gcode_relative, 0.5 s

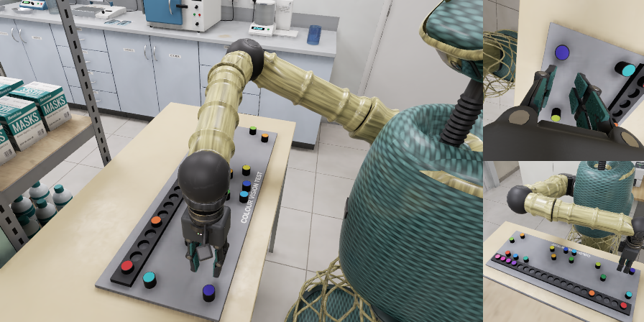R 478 293 932, 1 -2 -100, 100 7 1, 36. Camera 315 646 1486, 22 -77 -60, -95 -31 4

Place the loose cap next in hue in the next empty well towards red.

G91 G1 X-16.6 Y39.4 Z-7.7
